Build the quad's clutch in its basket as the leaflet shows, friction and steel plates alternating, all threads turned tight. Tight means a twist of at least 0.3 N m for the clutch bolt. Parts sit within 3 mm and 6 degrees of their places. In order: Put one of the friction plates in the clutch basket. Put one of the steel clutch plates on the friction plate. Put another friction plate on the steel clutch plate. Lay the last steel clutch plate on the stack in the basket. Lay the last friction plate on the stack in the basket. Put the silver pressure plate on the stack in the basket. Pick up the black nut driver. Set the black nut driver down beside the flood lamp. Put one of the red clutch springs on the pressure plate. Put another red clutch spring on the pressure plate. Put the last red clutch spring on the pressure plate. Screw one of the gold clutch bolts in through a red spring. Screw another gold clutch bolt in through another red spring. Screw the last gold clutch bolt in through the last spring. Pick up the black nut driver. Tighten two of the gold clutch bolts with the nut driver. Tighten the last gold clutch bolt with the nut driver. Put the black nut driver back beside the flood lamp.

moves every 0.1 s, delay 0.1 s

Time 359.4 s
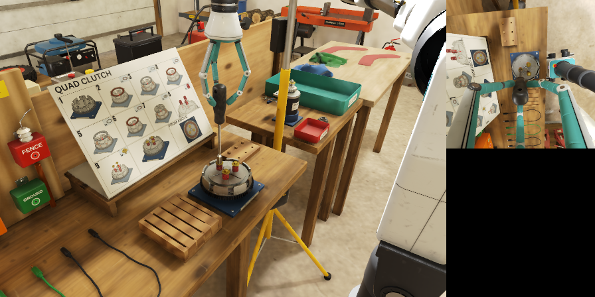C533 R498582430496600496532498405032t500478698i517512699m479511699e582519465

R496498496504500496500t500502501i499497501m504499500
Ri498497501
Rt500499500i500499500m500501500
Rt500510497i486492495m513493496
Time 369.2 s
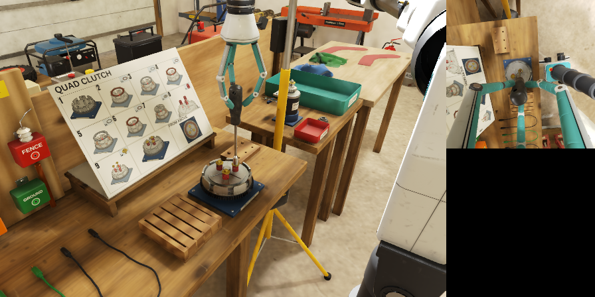C533 R508582428500600500530500404029t500479700i515510699m480513700e587521466

Rt500515495i482489493m518488493
Rt500525490i471482485m531481486
Rt500523491i473484487m529482487
R500499498t500515495i483490493m520487492
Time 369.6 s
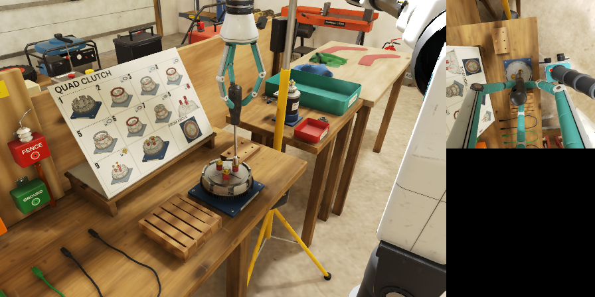C533 R508582428500600500530500404024t500481699i512508699m482512699e587521466

Rm520486492
Ri483489493
Rm520485492
hold
Rt500513496i484491494m518487493
Rt500506499i493496498m508495498
Rt500499500i501500500m500501500
Ri501501500m499501500
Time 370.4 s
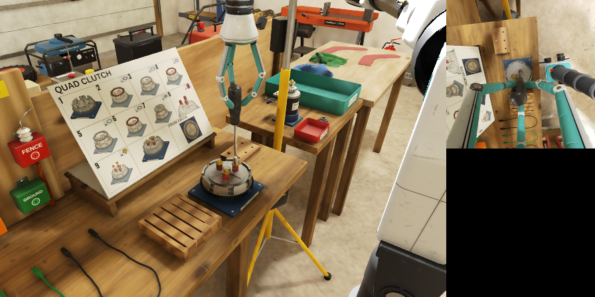C533 R508582428500600500530500404025t500480699i513508699m481512700e587521466

Rt500499500i501501500m499501500
Rt500498500i501501500m498501500
Rt500496500i503502500m497501500
Ri503502500
Ri506503500m499499500
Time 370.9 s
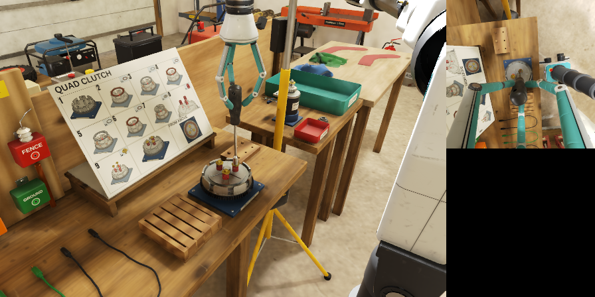C533 R508582428500600500530500404032t500477699i515510699m479514700e587521466

Ri505502500
Rt500499500
R500498499500504500500
R500498499500509500500
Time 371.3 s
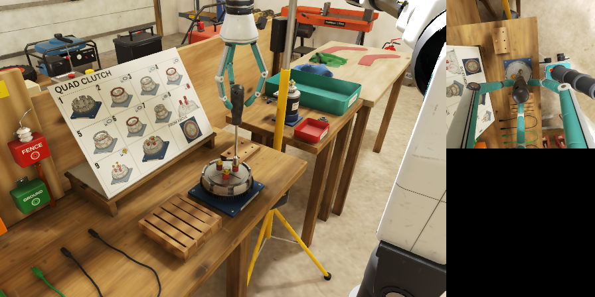C533 R508582428500600500530500404038t500475699i521513699m477514700e587521466

R500498499500518500500
R501497499500525500500
R501497499500530500500
R501497499500530500500m500499500
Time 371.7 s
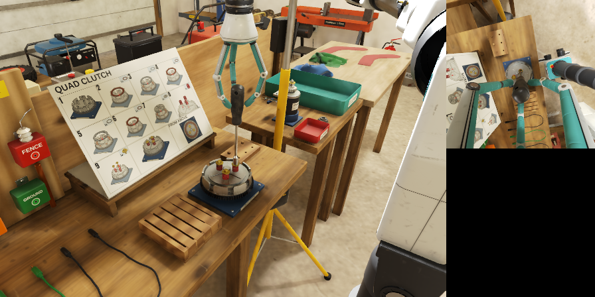C533 R508582428500600500511500401039t500474699i522513699m477514700e587520466

R500497498500526500500
R500498498500520500500i499499501m502499500
R500498498501513500500t500506501i496498501m505497500
Rt500509500i496497500
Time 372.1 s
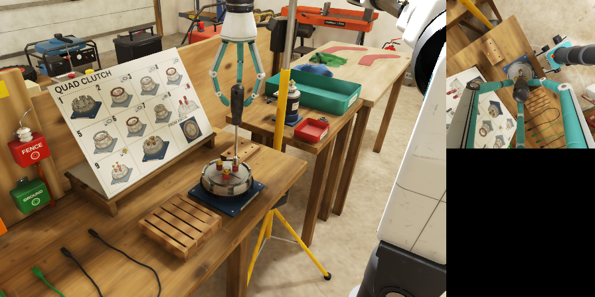C533 R508581428500600500485500401038t500474699i522513699m478513700e587520466

Rt500505500i495497499m505497500
Rt500503499i495497498m505497498
Rt500514495i480488492m519489492
Rt500526490i467481485m532482485
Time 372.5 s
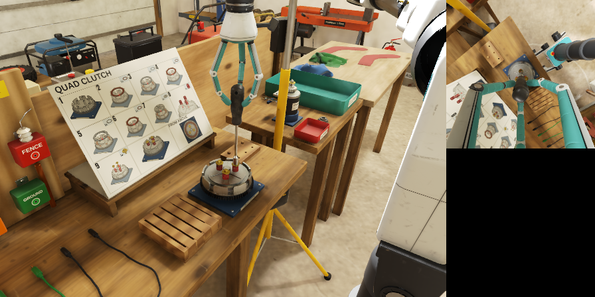C533 R508581428500600500479500402029t500480700i518511700m482510700e587520466

Rt500531487i460477480m538478481
Rt500531487i459476479m539477480
Ri460475479
Ri460474479
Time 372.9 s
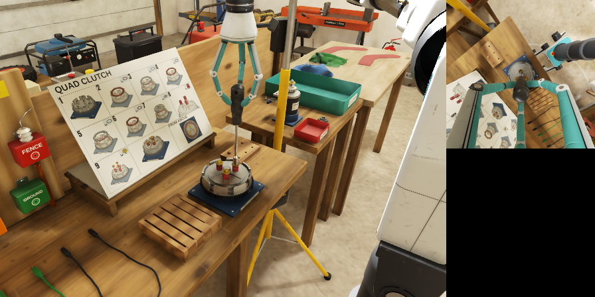C533 R508581428500600500479500402026t500483698i517511699m483510699e587520466

hold
R500498498500500500500
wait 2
R501496498
R501493498
R500490498500499500500e505494500
R500489498500497500500
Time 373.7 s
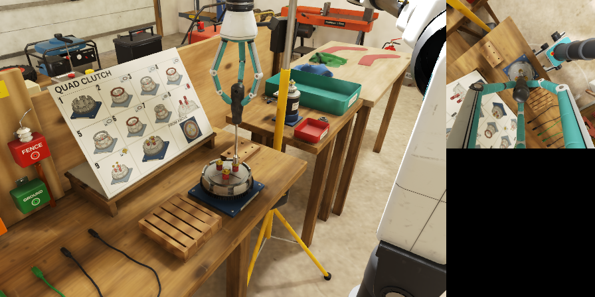C533 R508580428500600500480500402026t500483698i517511699m483510699e587520466

R498491496500493500500
R497493495500487500500
R496496492500479500500
R494498491500471500500
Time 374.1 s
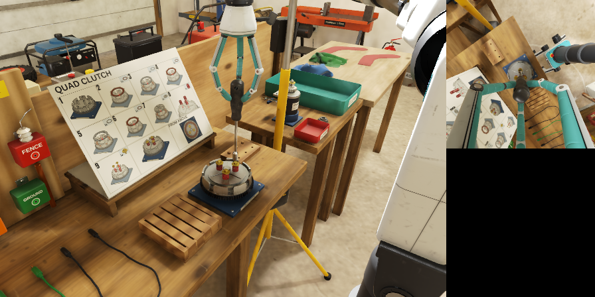C533 R508578427500600500491500400026t500483698i517511699m483510699e586518466

R493498488500463500500
R491499486500457500500
R490498485500453500500
R490499485500451500500i460473478m540477479
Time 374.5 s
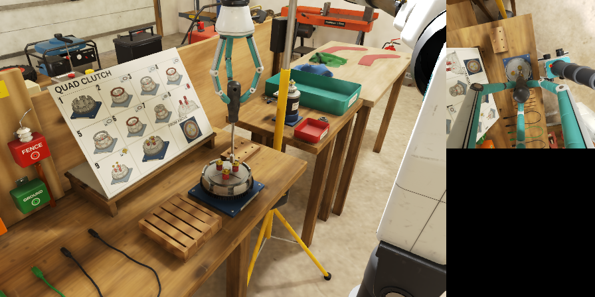C533 R505578424500600500534499406026t500483698i517511699m483510699e582519465

R491498486500454501500e489500498
R492499487500460501500
R494498489500468501500
R495499491500475500500
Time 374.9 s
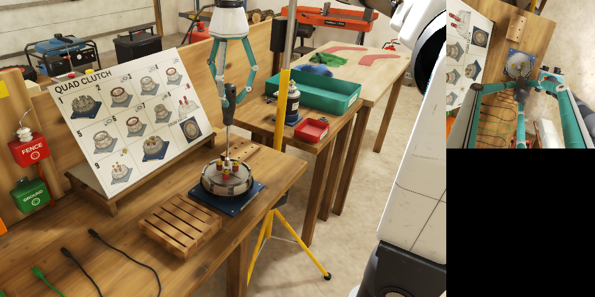C533 R502578420500600500572500431026t500483698i517511699m484511699e577519465

R497502494500483500500
R498504496
hold
R500502498
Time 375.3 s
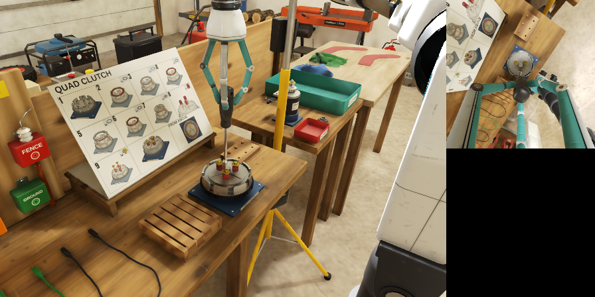C533 R501579419500600500582500442026t500483698i517511699m484511699e576519464

hold
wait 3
R501498498
R503499498
R503500498
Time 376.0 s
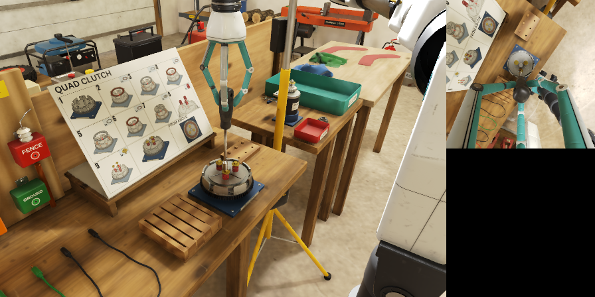C533 R501580419500600499582500442026t500483698i517511699m484511699e576520464

R503502498
R501503499
R501504499
R500504499
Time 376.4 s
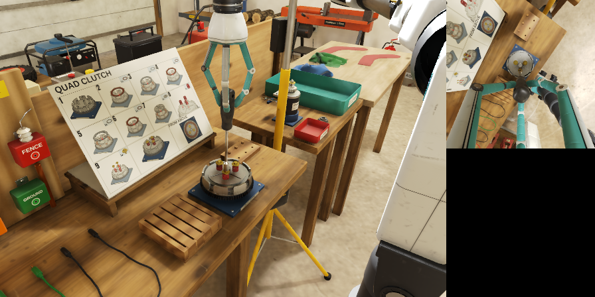C533 R502581419500600499582500442026t500483698i517511699m484511699e577520465

Rt500529489
hold
hold
hold
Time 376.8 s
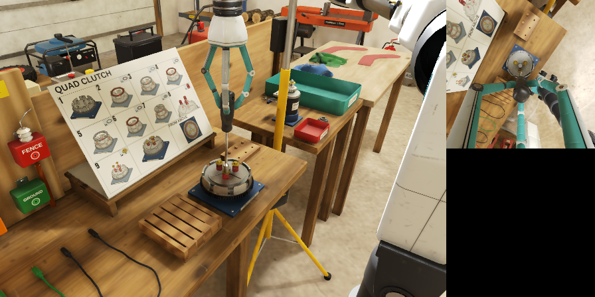C533 R502582419500600499582500442026t500482698i517511699m484510699e577521465

hold
hold
R501499498
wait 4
R500500498501502500500
R500500498501504500500
R500500498500506500500
R500500499500507500500
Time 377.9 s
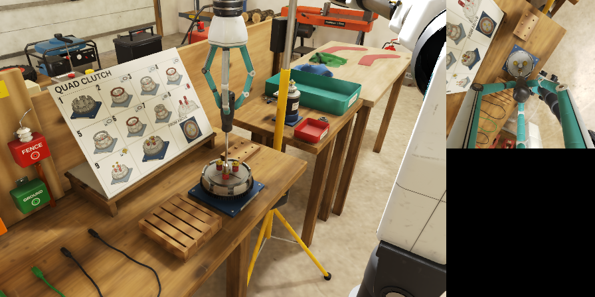C533 R502582419500600500580500440026t500482698i518510699m484511699e577521465

R500500499500508500500i459475479m538475480
R500500499500508500500
R500500498500509500500
R500500498500509500500i458477478m536474480
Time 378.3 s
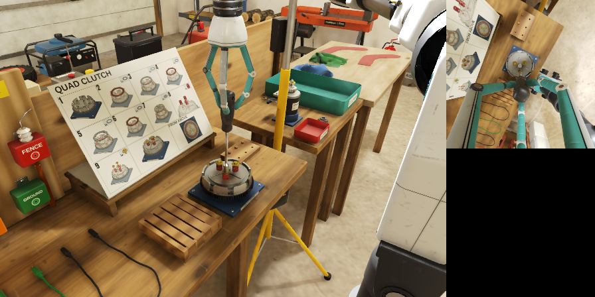C533 R502582419500600500575500433026t500482698i519509699m485511698e577521465

R501500498500509500500
R501500498500508500500
R501499498500508500500i456479478m535473480
R500500498500508500500
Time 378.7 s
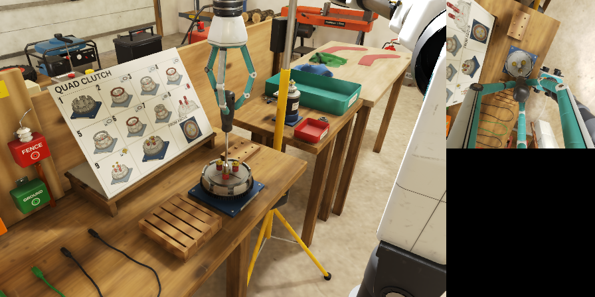C533 R502582419500600500569500428026t500482698i519508699m486512698e577521465

R500500499500508500500t501529489i456481478m534471480
R500500499500508500500
R500499499500509500500t501529489i454482478m533469480
R500500498500509500500
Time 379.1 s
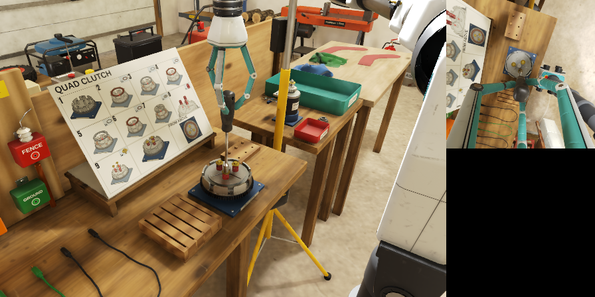C533 R502582419500600500563500422026t500482698i520507699m487513698e577521465

R500500498500507500500t501529489i453484478m531468480
R501500498500505500500t501529489i452486478m530467480
R501500498500504500500
R501499499500504500500t501529489i451487478m529465480
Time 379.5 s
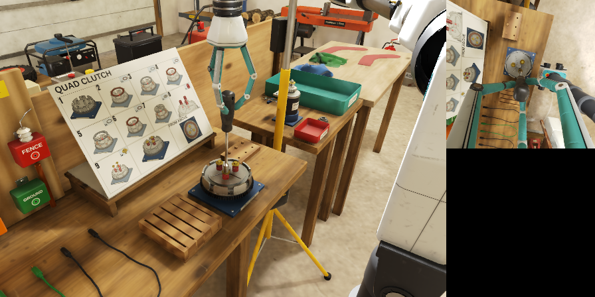C533 R502582419500600500558500418026t500482698i521506699m488513698e577520465

R501500499500504500500t501529489i451488478m528464480
R500500499500504500500t501529489i450489478
R500499498500500500500t501529489m528463480
Rt502529489i450490477m527462480
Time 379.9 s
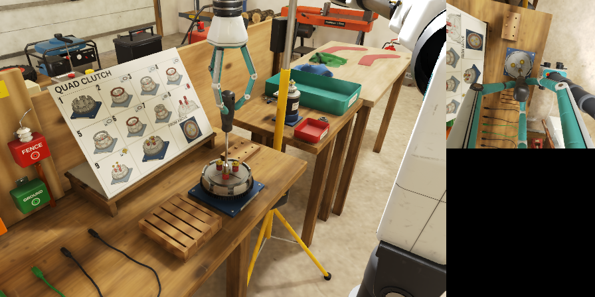C533 R502582419500600500556500417026t500482698i520506699m487513698e577520465

Rt502529489i449491477m527461480
Rt502529488
Rt502529489i449492477m527460479
R501499499t502530489m526460479
R501499499500499500500t502530489i448493477
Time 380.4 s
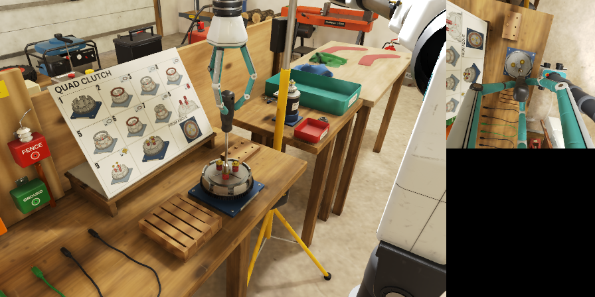C533 R502582419500600500558500418026t500482698i520507699m487513698e577521465

R501499499500495500500t502530489m526459479
R501499499500492500500t502530489i448494477m526458479
R501499498500490500500t502527490i453488478m528465480
R501499498500492500500t501512496i480494493m512483493
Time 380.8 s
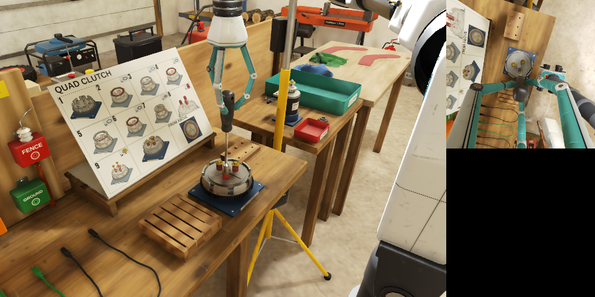C533 R502582419500600500564500424025t500482698i519508699m485511699e577521465

Rt500501500i501499500m501501500
R500499499t500499500i502500500m500502500
Rt500499500i501501500
Rt500498500i501501500m499500500
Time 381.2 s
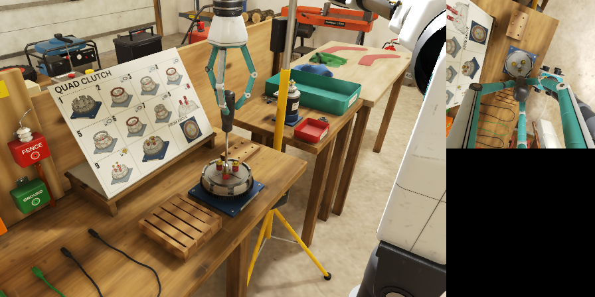C533 R502582419500600500568500426031t500479699i522508699m484514699e577521465

Rm498501500
hold
hold
R499498499498499497500t500499500i500502500m497499500
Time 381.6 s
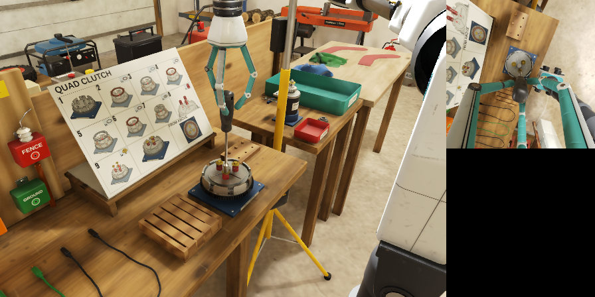C533 R502582419500600500567500426034t500478699i523509699m483515699e577521465

R498497500494498494500t500498500i499503500
R496495502489497489500m497499501
R494495503486496485500t500498501
R494494504484495482500m499499500
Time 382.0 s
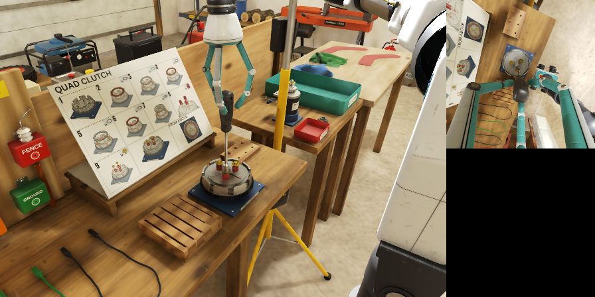C533 R502581419510599491569487429037t500476699i522512699m479513700e573522464

R493495503483495481500e476500494
R493495503482495482500e475492492
R493494503482495482500e473486490
R494495503484495484500e475487490
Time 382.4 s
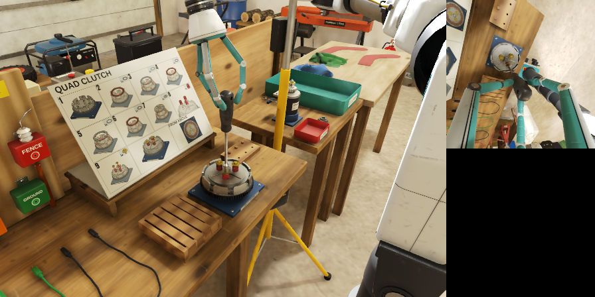C533 R501579419528593475567463436037t500475700i522512699m479512699e567522462

R495496503487496487500e477487490
R497497501492497491500e485492493
R499497500496499495500
hold
